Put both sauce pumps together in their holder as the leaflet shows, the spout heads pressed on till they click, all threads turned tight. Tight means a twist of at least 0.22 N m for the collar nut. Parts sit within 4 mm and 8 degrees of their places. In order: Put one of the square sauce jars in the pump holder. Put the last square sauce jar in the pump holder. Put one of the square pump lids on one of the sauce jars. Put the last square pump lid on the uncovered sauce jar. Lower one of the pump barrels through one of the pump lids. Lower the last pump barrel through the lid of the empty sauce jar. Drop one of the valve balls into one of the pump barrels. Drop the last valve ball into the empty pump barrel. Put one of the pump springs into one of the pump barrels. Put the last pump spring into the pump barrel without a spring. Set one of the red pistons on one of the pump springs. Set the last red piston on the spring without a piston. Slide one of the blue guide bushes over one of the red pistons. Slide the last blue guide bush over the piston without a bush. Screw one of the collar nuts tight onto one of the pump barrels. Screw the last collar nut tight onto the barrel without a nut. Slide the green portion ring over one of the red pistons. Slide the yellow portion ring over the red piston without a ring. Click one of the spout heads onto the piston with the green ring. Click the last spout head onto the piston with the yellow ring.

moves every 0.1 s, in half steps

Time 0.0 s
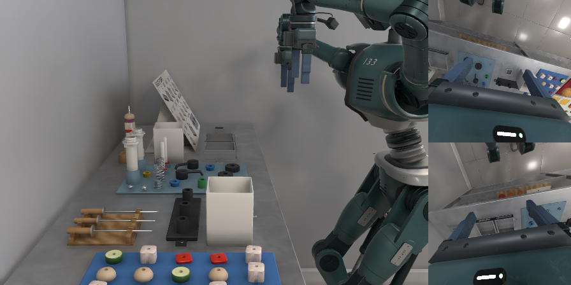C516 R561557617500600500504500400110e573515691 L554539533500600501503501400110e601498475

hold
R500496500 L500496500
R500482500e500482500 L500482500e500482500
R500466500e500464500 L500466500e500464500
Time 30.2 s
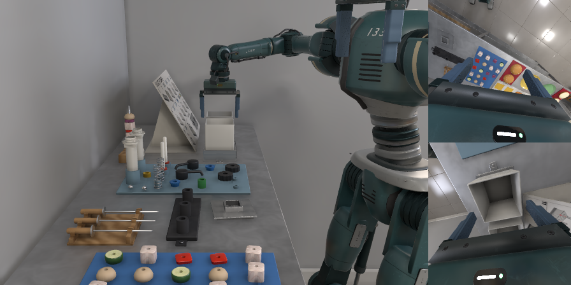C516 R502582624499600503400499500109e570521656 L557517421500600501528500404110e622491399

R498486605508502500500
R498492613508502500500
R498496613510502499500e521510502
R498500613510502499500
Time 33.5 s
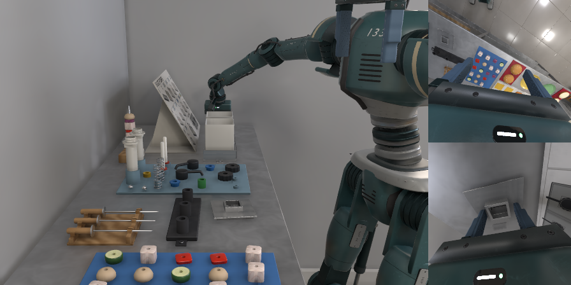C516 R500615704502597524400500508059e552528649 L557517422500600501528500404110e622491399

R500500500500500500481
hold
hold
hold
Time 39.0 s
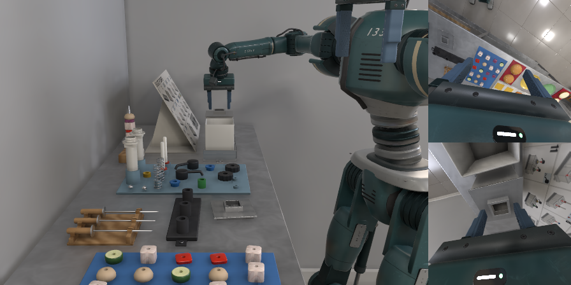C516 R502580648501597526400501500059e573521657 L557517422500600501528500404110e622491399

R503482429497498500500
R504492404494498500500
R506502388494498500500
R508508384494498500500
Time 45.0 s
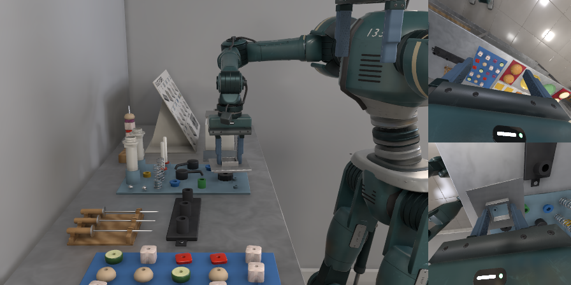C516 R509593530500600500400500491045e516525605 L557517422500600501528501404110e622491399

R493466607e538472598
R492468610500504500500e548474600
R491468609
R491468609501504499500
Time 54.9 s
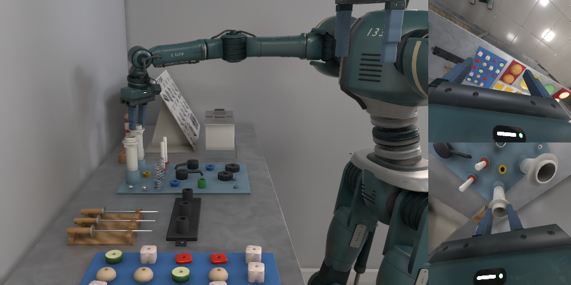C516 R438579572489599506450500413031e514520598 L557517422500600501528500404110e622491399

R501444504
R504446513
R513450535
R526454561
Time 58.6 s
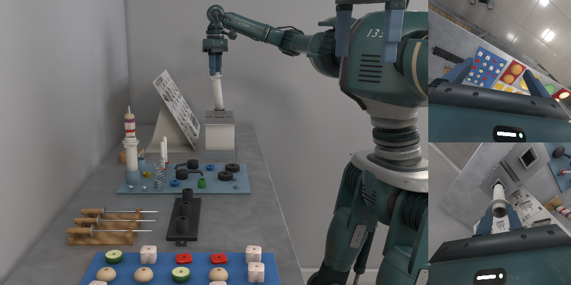C516 R498548653499600496451497413031e570520656 L557517422500600501528500404110e622491399

R501512499
R500510500
R498506504
R494502505
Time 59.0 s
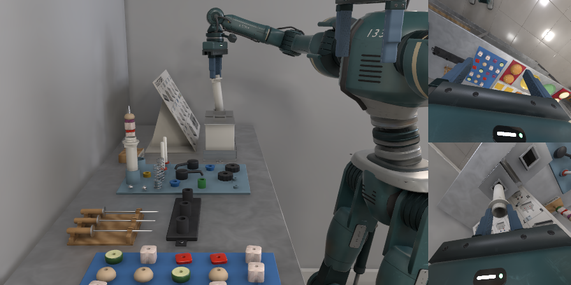C516 R498551653500600496451497413031e570521656 L557517422500600501528500404110e622491399

R500502500504500504500
R509504492509500510500
R515506486512500513500
R516508485512500513500
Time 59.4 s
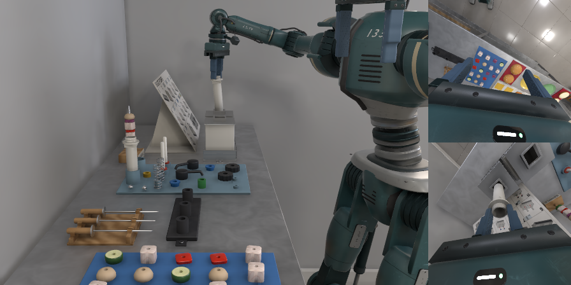C516 R499552652494600501451498413031e574522657 L557517422500600501528500404110e622491399

R510506491
hold
R499500499500500500500
hold
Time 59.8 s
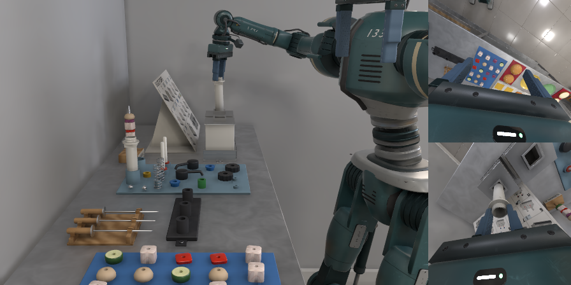C516 R500553651491599504451499413031e577523658 L557517422500600501528500404110e622491399

hold
R506514495501500501500
R509530492503500503500e517512501
R507552496e524516502
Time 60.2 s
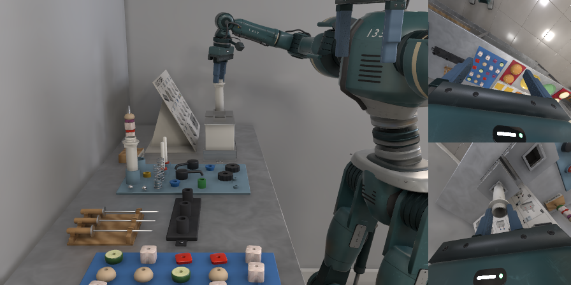C516 R501556650490599506451500413031e579524658 L557516422500600501528500404110e622491399

R504566499501500501500
R503574500
R500570500
R500554500
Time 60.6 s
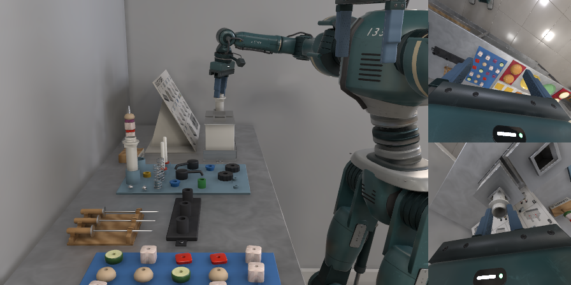C516 R501568650489599507451501413031e582525658 L557517422500600501528500404110e622491399

R500536500
R500516500
hold
hold
hold
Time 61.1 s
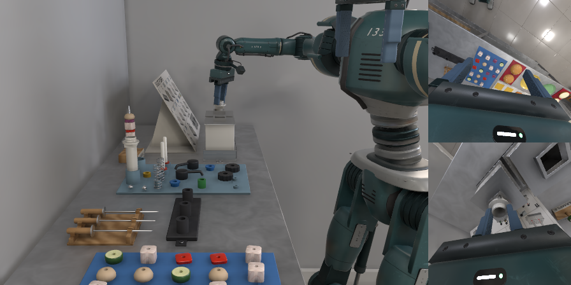C516 R501575650489599507451500413031e582525658 L557517422500600501528500404110e622491399

R500500500
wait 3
R500502500495502494500
R499504501489502488500
R497506503489502488500
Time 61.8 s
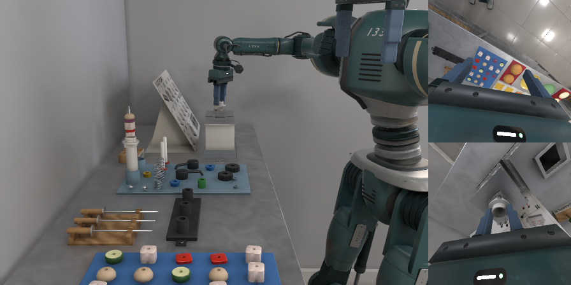C516 R501576650494600502450499413031e581524658 L557517422500600501528500404110e623491399

R499508501
R503508500508500506500
R503506497516500515500
R503500497519500521500e535514503
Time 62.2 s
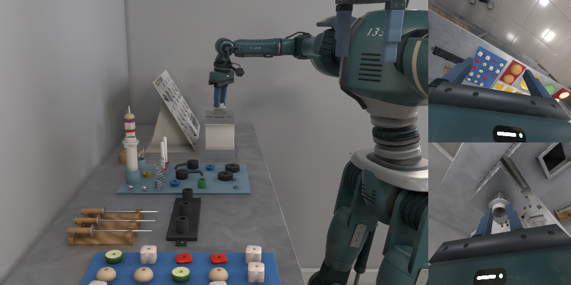C516 R501577650491599506450501413031e582524658 L557517422500600501528500404110e622491399

R502498496516500518500
R501500499509500510500
R500504500
R499506501493500493500
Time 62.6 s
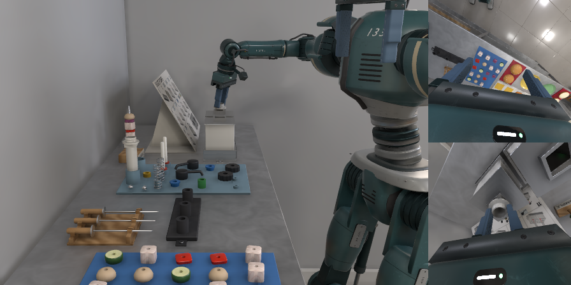C516 R502578650483598514450503414031e586526659 L557517422500600501528500404110e622491399

R499508501486500488500
R499510501489500491500
R500512500496500496500
hold
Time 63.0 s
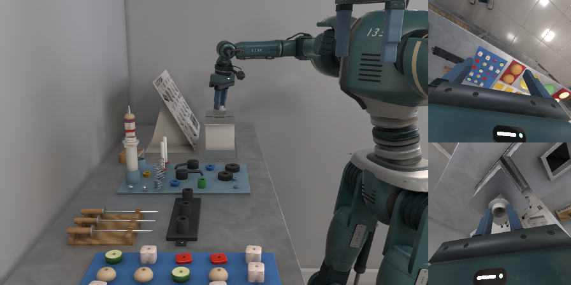C516 R501580650489599507450501414031e583525658 L557516422500600501528500404110e622491399

R500502500
hold
hold
R501502501500500500515
hold
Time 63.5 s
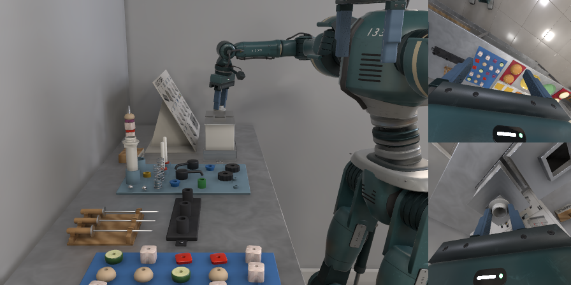C516 R501580650489599507450501413041e583525658 L557517422500600501528500404110e622491399

hold
hold
R499492499
R497476497
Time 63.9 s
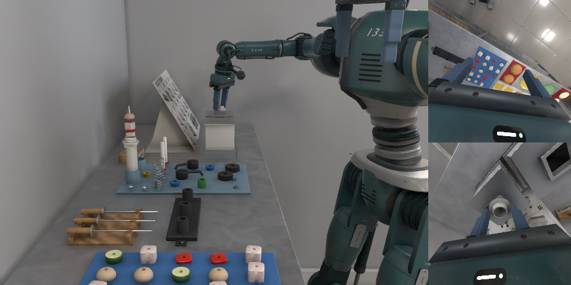C516 R501579650489599507450501413046e583525658 L557517422500600501528500404110e622491399

R491468487
R480468469501500501500
R466474445
R451482423501500501500
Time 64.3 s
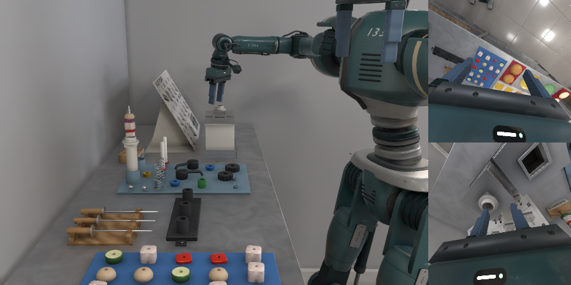C516 R496573642488599508450501413046e578523658 L557516422500600501528500404110e622491399

R444488410501500501500
R442492407
R443494406501500504500
R442494404
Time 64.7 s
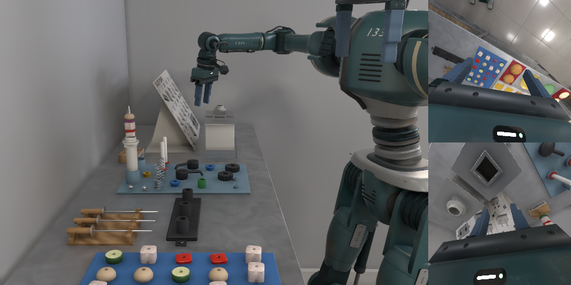C516 R486571625487599509450501414046e561519654 L557517422500600501528500404110e622491399

R440496405501500504500e420472457
R440496405
R442496407500500503500
R443498406500500503500
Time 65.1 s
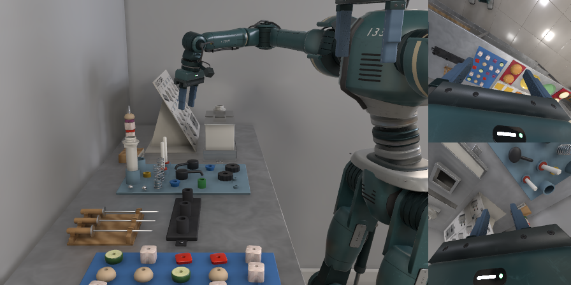C516 R474570605485598510450501414046e544514644 L557517422500600501528500404110e622491399

R442498407501500504500
R440498405
R442498404501498504500
R442500404
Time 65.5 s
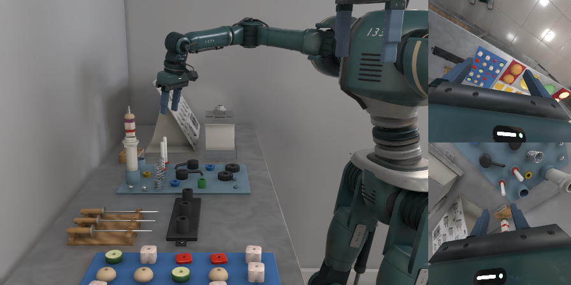C516 R460570583483598511450501413046e529511629 L557517422500600501528500404110e622491399

R442500407501500504500
R442500407
R442502407501500504500
R442504407
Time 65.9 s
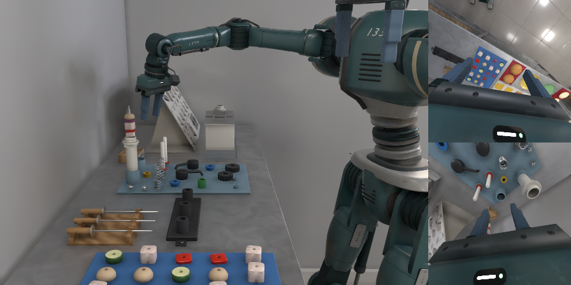C516 R450570565481598511450501414046e517511609 L557517422500600500528500404110e622491399

R444506413501500504500
R451510423
R463514442503500503500
R478516464
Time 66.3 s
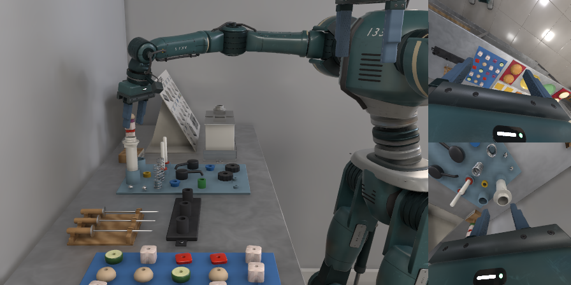C516 R439573548480597513449501414046e512515586 L557517421500600501528500404110e622491399

R488512484
R494508497
hold
hold
hold
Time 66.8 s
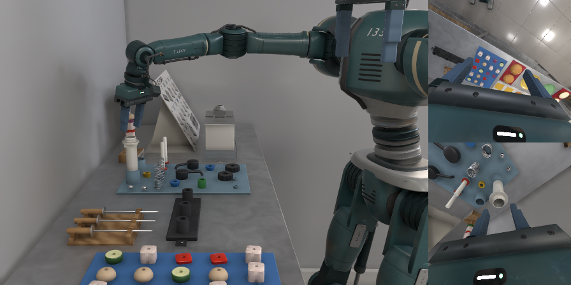C516 R438574547480597513449501414046e512516582 L557517422500600501528500404110e622491399

R500498500
hold
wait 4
R500502500
hold
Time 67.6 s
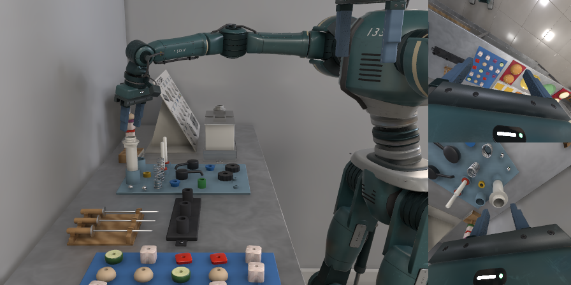C516 R438574547480597513450501414046e512516583 L557517422500600501528500404110e622491399

hold
hold
R499512501499498501500
R497524503
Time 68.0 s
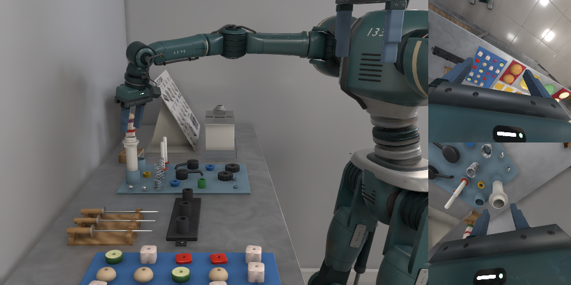C516 R438575547479597512450500413046e512516583 L557517421500600501528500404110e622491399

R497532503
R497534500
R499530499
R500522500
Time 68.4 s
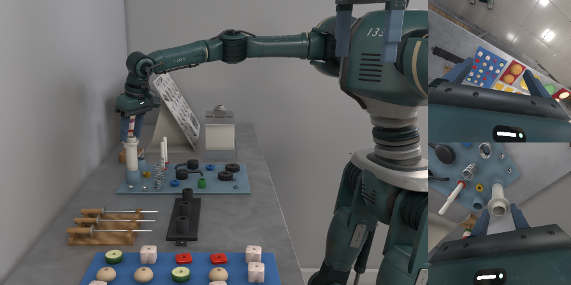C516 R438582547479597512450500413046e512520582 L557517421500600501528500404110e622491399

R501512501
hold
R500500500
hold
R500500500500500500480
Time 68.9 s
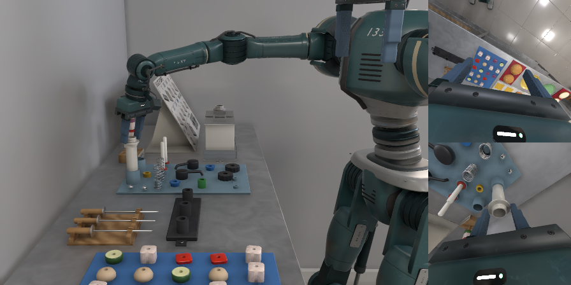C516 R438583547479597512450500413046e512521582 L557517422500600501528500404110e622491399

hold
R500500500
hold
R500498500
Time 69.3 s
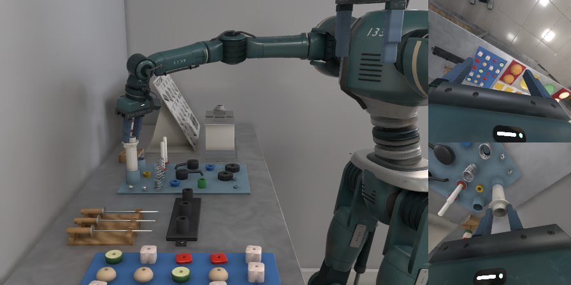C516 R438583547479597512450500413031e512520582 L557517422500600501528500404110e622491399

R500484500500500500494
R500468500
R500454500
R500446500
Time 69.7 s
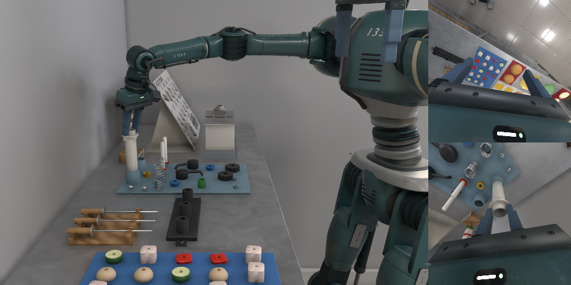C516 R438576547479597512450500413031e512518583 L557517422500600501528500404110e622491399

R503440500
R507436505
R522430524
R538428541e514452577
